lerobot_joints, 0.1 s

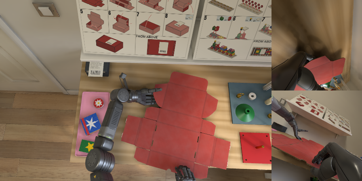R joints 40 25 -90 119 -50 -67 96, 394 74 12, 60 43 -67, 69 14 71, 12, tips 15 27 124, 21 51 126, 4 56 124, -12 60 120, -27 54 109. L joints 63 36 -35 42 100 -67 100, 704 304 74, 51 -86 4, -11 -2 99, 96, tips 15 12 123, 20 -103 125, 4 -106 125, -13 -107 122, -28 -105 102. Torso joints 207. Base. Camera 317 255 1163, 30 14 -94, 41 -91 -1
{"right_j1.pos": 39.7, "right_j2.pos": 24.9, "right_j3.pos": -89.8, "right_j4.pos": 118.9, "right_j5.pos": -49.6, "right_j6.pos": -66.8, "right_j7.pos": 95.9, "right_grip.pos": 12, "right_thumb_x.pos": 15.0, "right_thumb_y.pos": 26.6, "right_thumb_z.pos": 124.3, "right_index_x.pos": 21.1, "right_index_y.pos": 50.8, "right_index_z.pos": 125.8, "right_middle_x.pos": 4.5, "right_middle_y.pos": 56.3, "right_middle_z.pos": 124.2, "right_ring_x.pos": -11.8, "right_ring_y.pos": 60.1, "right_ring_z.pos": 120.1, "right_little_x.pos": -27.0, "right_little_y.pos": 54.2, "right_little_z.pos": 109.1, "left_j1.pos": 63.5, "left_j2.pos": 36.1, "left_j3.pos": -34.7, "left_j4.pos": 42.4, "left_j5.pos": 99.8, "left_j6.pos": -67.2, "left_j7.pos": 99.6, "left_grip.pos": 100, "left_thumb_x.pos": 15.0, "left_thumb_y.pos": 12.2, "left_thumb_z.pos": 123.0, "left_index_x.pos": 20.4, "left_index_y.pos": -103.1, "left_index_z.pos": 125.0, "left_middle_x.pos": 3.7, "left_middle_y.pos": -105.9, "left_middle_z.pos": 125.4, "left_ring_x.pos": -12.5, "left_ring_y.pos": -106.9, "left_ring_z.pos": 121.5, "left_little_x.pos": -28.1, "left_little_y.pos": -104.6, "left_little_z.pos": 102.1, "t1.pos": 207.4, "forward.pos": 0.0, "left.pos": 0.0, "turn_left.pos": 0.0}

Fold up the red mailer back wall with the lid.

{"right_j1.pos": 39.5, "right_j2.pos": 24.9, "right_j3.pos": -89.7, "right_j4.pos": 119.1, "right_j5.pos": -49.1, "right_j6.pos": -66.8, "right_j7.pos": 95.7, "right_grip.pos": 33, "right_thumb_x.pos": 15.8, "right_thumb_y.pos": 23.3, "right_thumb_z.pos": 123.5, "right_index_x.pos": 21.1, "right_index_y.pos": 72.8, "right_index_z.pos": 122.8, "right_middle_x.pos": 4.5, "right_middle_y.pos": 70.3, "right_middle_z.pos": 125.2, "right_ring_x.pos": -11.8, "right_ring_y.pos": 68.6, "right_ring_z.pos": 120.9, "right_little_x.pos": -27.8, "right_little_y.pos": 64.2, "right_little_z.pos": 109.1, "left_j1.pos": 63.4, "left_j2.pos": 36.2, "left_j3.pos": -34.7, "left_j4.pos": 42.4, "left_j5.pos": 99.8, "left_j6.pos": -67.3, "left_j7.pos": 99.6, "left_grip.pos": 100, "left_thumb_x.pos": 15.0, "left_thumb_y.pos": 12.0, "left_thumb_z.pos": 123.1, "left_index_x.pos": 20.3, "left_index_y.pos": -106.6, "left_index_z.pos": 123.3, "left_middle_x.pos": 3.2, "left_middle_y.pos": -109.5, "left_middle_z.pos": 124.3, "left_ring_x.pos": -12.6, "left_ring_y.pos": -106.9, "left_ring_z.pos": 121.5, "left_little_x.pos": -28.2, "left_little_y.pos": -104.4, "left_little_z.pos": 102.2, "t1.pos": 207.2, "forward.pos": 0.0, "left.pos": 0.0, "turn_left.pos": 0.0}
